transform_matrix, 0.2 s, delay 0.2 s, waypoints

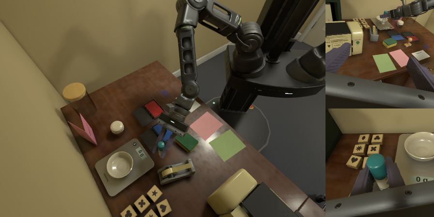R 579 -526 147, 76 -35 -55, -42 -91 -1, 24. L 433 75 323, 24 -90 -37, -97 -24 -3, 110. Camera 804 -468 774, -56 -10 -82, -15 99 -2
right matrix: 0.493 -0.418 0.763 0.579 -0.234 -0.908 -0.346 -0.526 0.838 -0.008 -0.546 0.147; gripper: 0.024
left matrix: 0.066 -0.969 0.237 0.433 -0.365 -0.244 -0.898 0.075 0.929 -0.027 -0.370 0.323; gripper: 0.110

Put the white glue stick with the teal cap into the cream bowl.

right matrix: 0.411 -0.654 0.636 0.606 -0.358 -0.757 -0.547 -0.628 0.838 -0.003 -0.545 0.138; gripper: 0.018
left matrix: 0.065 -0.969 0.236 0.433 -0.364 -0.244 -0.899 0.075 0.929 -0.028 -0.369 0.322
